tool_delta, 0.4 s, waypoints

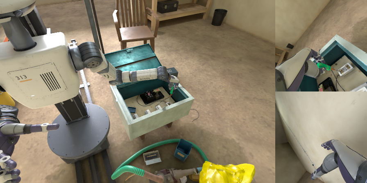R -218 279 126, 100 -1 -7, -7 -41 -91, 96, tips 15 -12 123, 21 106 124, 4 106 125, -13 107 122, -28 104 102. L 254 782 795, 1 99 12, -94 5 -34, 11, tips 16 -34 124, 24 -59 125, 7 -62 125, -10 -41 61, -21 -40 55. Base. Camera 1200, -2 71 70, 100 2 0

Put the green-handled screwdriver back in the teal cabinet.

R500500500 L501499500495497456489t500496499i500501500m500503499r500500500l500500500
